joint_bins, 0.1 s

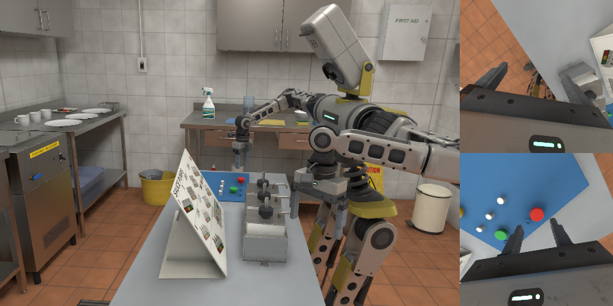R joints 54 92 -76 110 -97 69 64, 320 -449 99, 0 0 -100, -69 -72 0, 54. L joints 125 93 -118 125 -88 96 66, 310 380 233, 1 0 -100, 55 -84 0, 110. Torso joints 461. Base. Camera 629 1033 607, -16 -94 -29, -99 16 2

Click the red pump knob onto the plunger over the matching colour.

127 127 127 127 127 126 128 126 128 128 128 128 128 128 128 255 128 128 128 128
